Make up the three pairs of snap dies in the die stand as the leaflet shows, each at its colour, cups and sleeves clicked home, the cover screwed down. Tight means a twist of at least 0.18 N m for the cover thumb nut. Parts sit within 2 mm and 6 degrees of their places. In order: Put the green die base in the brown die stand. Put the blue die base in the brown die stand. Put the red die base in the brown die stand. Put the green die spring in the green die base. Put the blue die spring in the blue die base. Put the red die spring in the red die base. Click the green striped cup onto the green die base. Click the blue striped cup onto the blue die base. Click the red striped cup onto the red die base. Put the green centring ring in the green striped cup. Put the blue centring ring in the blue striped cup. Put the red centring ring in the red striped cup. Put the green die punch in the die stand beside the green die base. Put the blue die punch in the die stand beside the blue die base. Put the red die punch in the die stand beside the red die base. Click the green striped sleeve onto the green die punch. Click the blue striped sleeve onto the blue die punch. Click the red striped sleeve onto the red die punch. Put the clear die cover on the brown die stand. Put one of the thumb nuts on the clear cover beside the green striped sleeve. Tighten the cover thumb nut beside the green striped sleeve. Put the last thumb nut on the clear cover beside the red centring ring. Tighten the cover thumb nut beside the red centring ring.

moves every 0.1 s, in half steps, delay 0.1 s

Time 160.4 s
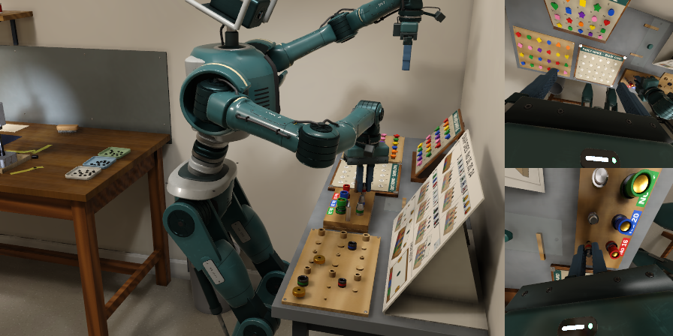C521 R577655606501600499400501491013e536601543 L615582671500600499474499404110e576560726

R500508500
R500510500
R500512500
R500512500
R500512500
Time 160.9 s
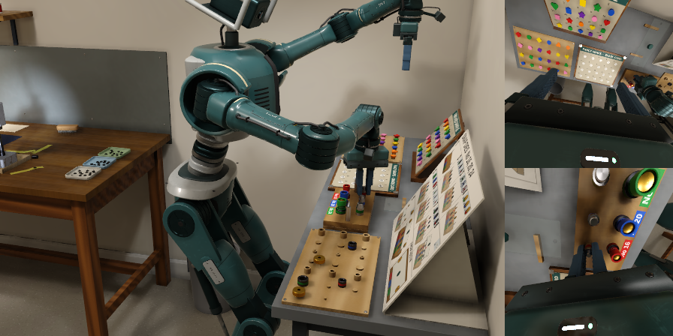C521 R577657606501600499400501490013e536602543 L615582671500600499474499404110e576560726

hold
hold
hold
R500502500500500500515
R500502500500500500508
hold
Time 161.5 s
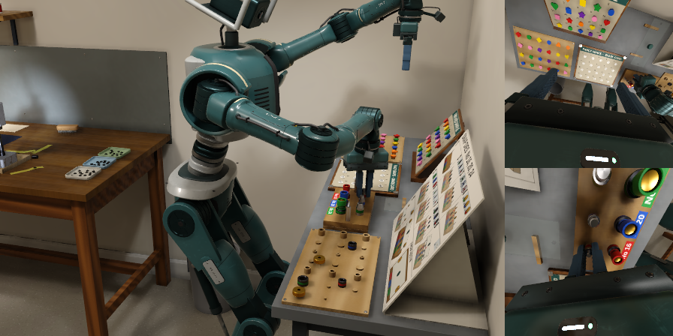C521 R577659606501600499400501490014e536602543 L615582671500600499474499404110e576560726

hold
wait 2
R500480500
R499458498
R495448487
R487448473500500500511
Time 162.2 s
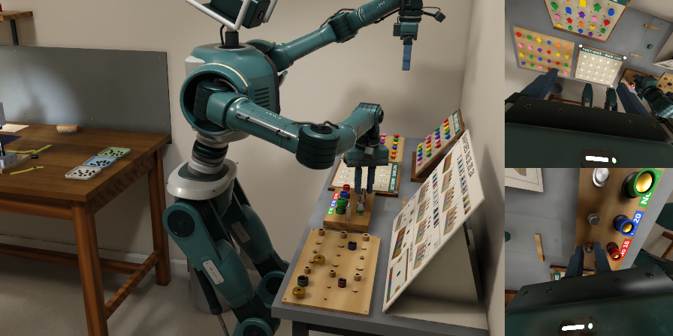C521 R577655606501600499400501491021e536601542 L615582671500600499474499404110e576560726

R476456447
R464468424
R456480410
R455488406
R455494406
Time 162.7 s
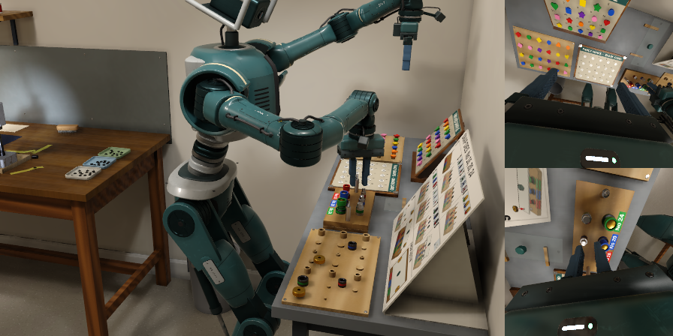C521 R570645593501600499400501491021e524595530 L615582671500600499474499404110e576560726

R455496406
R455500406
R455502406501498502500
R455504406
R455504406500500500500
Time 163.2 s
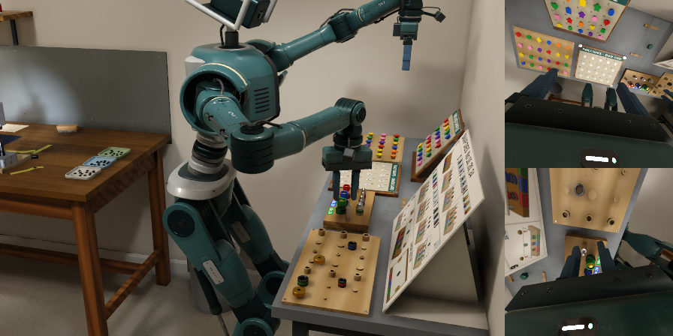C521 R556644565501600500401501490032e497593517 L615582671500600499474499404110e576560726

R455508406
R457510405
R456512403
R455514406
R455516406
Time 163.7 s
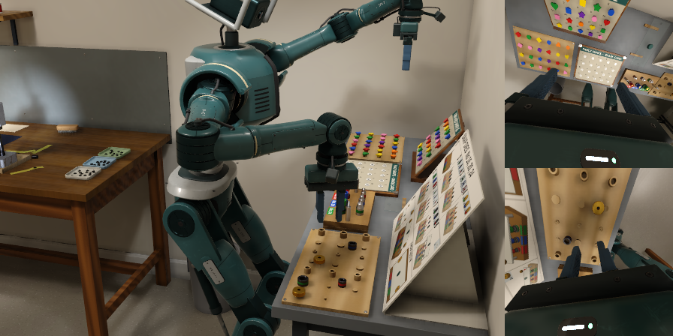C521 R543646539501600500401501490032e471590514 L615582671500600499474499404110e576560726

R456518408
R458524409
R460530413
R465534426497500499500
R472536442
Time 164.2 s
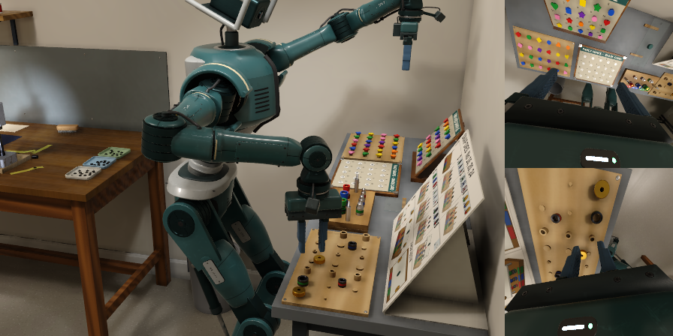C521 R530652514500600500401500490032e456586517 L615582671500600499474499404110e576560726

R484534467
R494528485
R498516496
hold
hold
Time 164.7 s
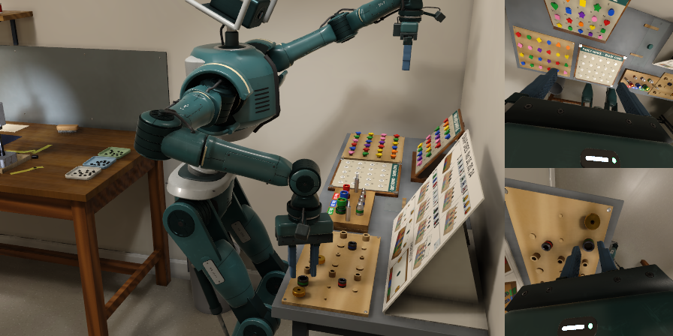C521 R526660506501600499401500489032e454586517 L615582671500600499474499404110e576560726

hold
hold
R500506500
R500514500
R500518500
R500516500
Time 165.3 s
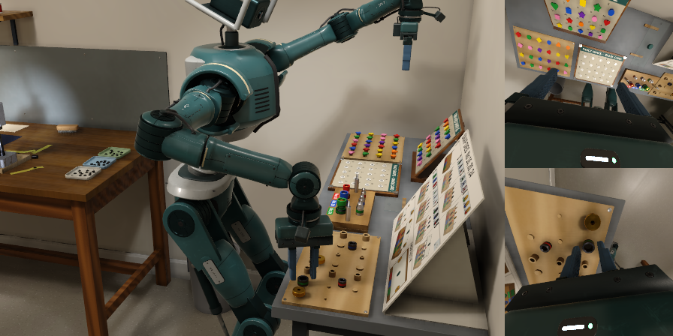C521 R526662506501600499401501489032e454586517 L615582671500600499474499404110e576560726

R500510500
R500506500
hold
hold
R500500500500500500493
hold
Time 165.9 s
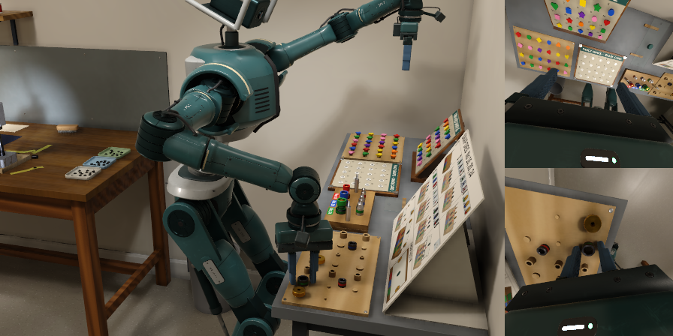C521 R526664506501600499401500489032e455586517 L615582671500600499474499404110e576560726

hold
R500500500500500500493
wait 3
R500500500500500500493
hold
hold
R501478502
